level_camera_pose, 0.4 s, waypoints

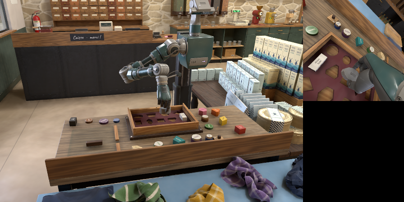R 85 594 1255, -4 98 20, 20 20 -96, 19, tips 15 23 124, 14 70 125, 7 45 63, -10 42 56, -22 42 51. Base. Camera 699, 0 40 92, 100 -1 0
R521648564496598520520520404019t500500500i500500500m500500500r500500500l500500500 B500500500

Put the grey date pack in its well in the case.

R487650576496598521520522404004t502525493i504476492m500500501
